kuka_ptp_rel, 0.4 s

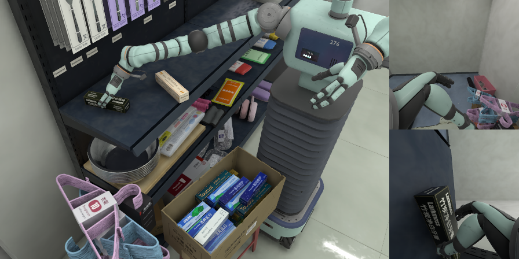R joints 43 57 -7 50 66 -57 -33, 610 -620 985, 19 -53 -83, 94 33 0, 65, tips 13 0 104, 18 79 105, 3 78 105. L joints 109 71 -69 102 102 -71 120, 547 111 1333, 24 -66 -71, -94 -34 0, 81, tips 13 10 103, 18 -89 104, 3 -90 105. Torso joints 299. Camera 1202 243 1792, -58 -42 -70, -60 80 1

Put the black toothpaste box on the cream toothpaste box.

R: PTP_REL {A1 0.24, A2 -0.64, A3 -0.08, A4 -2.05, A5 0.04, A6 1.67, A7 -2.07}
R: GRIP(66.2)
